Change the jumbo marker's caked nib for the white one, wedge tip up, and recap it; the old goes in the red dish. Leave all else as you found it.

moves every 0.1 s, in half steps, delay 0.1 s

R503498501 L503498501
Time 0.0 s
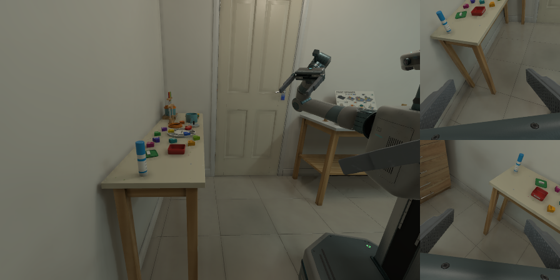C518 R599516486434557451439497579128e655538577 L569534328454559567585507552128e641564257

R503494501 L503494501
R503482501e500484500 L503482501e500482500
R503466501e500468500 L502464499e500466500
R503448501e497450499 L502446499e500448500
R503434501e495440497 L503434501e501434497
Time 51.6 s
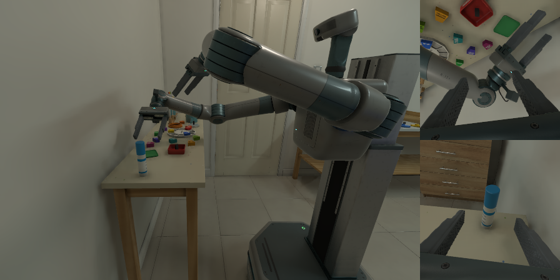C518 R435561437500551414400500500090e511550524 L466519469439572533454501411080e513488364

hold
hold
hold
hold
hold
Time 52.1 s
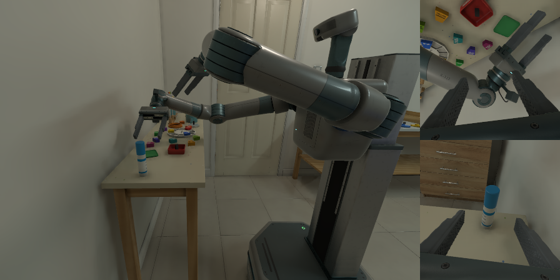C518 R435561437500551414400500500090e511550524 L466519469439572533454501411080e513488365

hold
hold
hold
hold
hold
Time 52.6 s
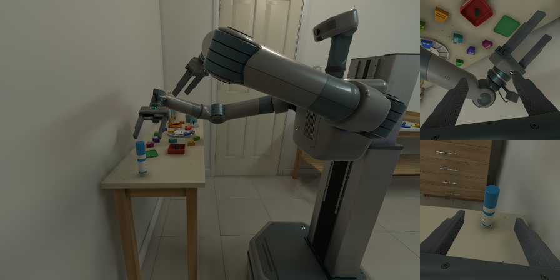C518 R435561437500551414400500500090e511550524 L466519469439572533454501411080e513488365

done
